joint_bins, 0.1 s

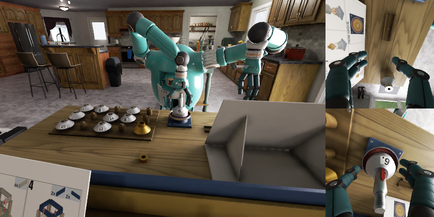R joints 153 21 -111 101 -51 53 142, 357 106 92, 2 0 -100, -60 80 -1, 90, tips 0 -55 146, 12 53 147, -12 53 147. L joints 134 105 -97 110 -70 96 -131, 415 398 203, 0 -1 -100, -95 -30 0, 57, tips 0 37 146, 12 -37 147, -12 -37 147. Torso joints 413. Base. Camera 1119 260 423, -86 -28 -42, -31 95 0

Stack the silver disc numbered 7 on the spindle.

134 137 129 141 129 127 132 186 128 128 128 128 128 128 128 128 128 128 128 128 128 128 128 128 114 128 128 128 128 128 128 128 128 128 128 128 128 128
